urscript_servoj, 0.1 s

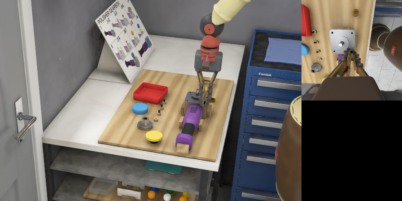R joints 6 1 35 109 0 35 83, 474 -47 96, 0 0 -100, -100 -1 0, 6. Torso joints 258. Base. Camera 385 1549 943, 15 -87 -48, -98 -19 2
servoj([0.1082, 0.0176, 0.6124, 1.8978, 0.0027, 0.6066, 1.4502])
rq_move(243)
set_torso([0.258])
set_base([0.000, 0.000, 0.0000])

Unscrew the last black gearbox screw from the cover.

servoj([0.1120, 0.0138, 0.6144, 1.9023, 0.0044, 0.6056, 0.9302])
rq_move(255)
set_base([0.000, 0.000, -0.0001])
